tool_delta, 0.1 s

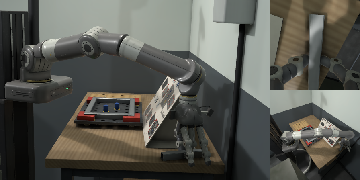R 193 470 1218, 0 100 0, 30 0 -95, 18, tips 0 -23 175, 30 114 166, 0 19 177, -30 116 164. Base. Camera 483, 1 21 98, 100 -4 0

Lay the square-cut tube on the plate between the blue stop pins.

R500500487500500500486t500520492i500495503m500468485r500492505 B500500500
